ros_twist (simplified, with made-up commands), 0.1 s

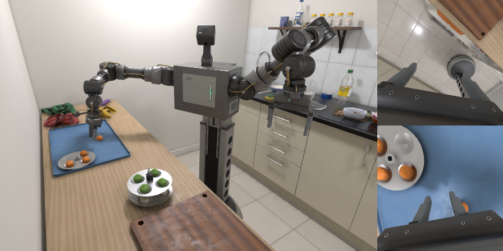R 527 -469 64, 20 -5 -98, -25 -97 0, 44. L 388 527 320, 0 0 -100, 0 -100 0, 110. Base. Camera 1187 655 643, -76 -52 -39, -57 82 0

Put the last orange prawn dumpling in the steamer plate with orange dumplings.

right_twist: {linear: {x: -0.172, y: -0.094, z: -0.006}, angular: {x: -0.01, y: 0.01, z: -0.13}}
right_gripper: {position: 0.044}
left_twist: {linear: {x: 0.000, y: 0.000, z: 0.000}, angular: {x: 0.00, y: 0.00, z: 0.00}}
left_gripper: {position: 0.110}
cmd_vel: {linear: {x: 0.000, y: 0.000}, angular: {z: 0.00}}
